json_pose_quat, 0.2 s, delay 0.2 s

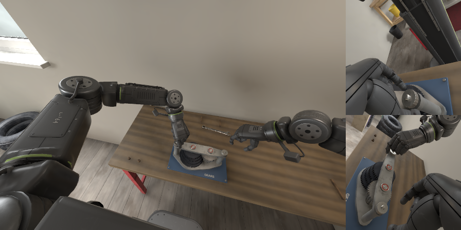R 415 -171 1017, 0 0 -100, 36 93 0, 23, tips 12 15 104, 13 64 106, 5 37 63, -8 34 55, -18 33 50. L 415 66 948, 0 0 -100, 83 56 0, 24, tips 14 -14 104, 12 -63 105, 6 -37 57, -8 -35 50, -18 -33 46. Base. Camera 132 18 1427, 67 16 -72, 23 -97 0
{"right": {"position": [0.415, -0.171, 1.017], "rotation": [0.000, 0.182, 0.983, 0.001], "gripper": 0.023, "thumb": [0.012, 0.015, 0.104], "index": [0.013, 0.064, 0.106], "middle": [0.005, 0.037, 0.063], "ring": [-0.008, 0.034, 0.055], "little": [-0.018, 0.033, 0.050]}, "left": {"position": [0.415, 0.066, 0.948], "rotation": [0.000, 0.467, 0.884, -0.001], "gripper": 0.024, "thumb": [0.014, -0.014, 0.104], "index": [0.012, -0.063, 0.105], "middle": [0.006, -0.037, 0.057], "ring": [-0.008, -0.035, 0.050], "little": [-0.018, -0.033, 0.046]}, "base": [0.000, 0.000, 0.000]}

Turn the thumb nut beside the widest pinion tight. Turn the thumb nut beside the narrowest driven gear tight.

{"right": {"rotation": [0.000, 0.182, 0.983, 0.000], "thumb": [0.013, 0.015, 0.104], "index": [0.013, 0.064, 0.105], "little": [-0.017, 0.033, 0.050]}, "left": {"position": [0.415, 0.068, 0.954], "gripper": 0.023, "thumb": [0.013, -0.014, 0.104], "middle": [0.006, -0.037, 0.062], "ring": [-0.008, -0.033, 0.055], "little": [-0.018, -0.033, 0.049]}}
